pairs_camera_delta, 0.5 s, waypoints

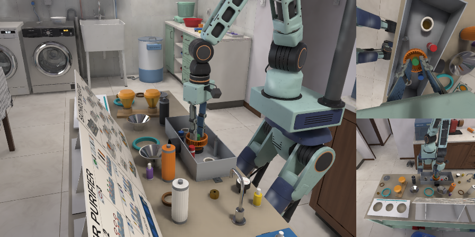R 64 49 1034, -2 91 41, -63 31 -71, 27. Base. Camera 1361, 2 -91 -41

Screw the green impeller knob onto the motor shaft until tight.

position x=+0 y=+0 z=+0 rotation rx=+0.0 ry=+0.4 rz=+0.2 grip=-16 | base forward=+0 left=+0 turn_left=+0.0
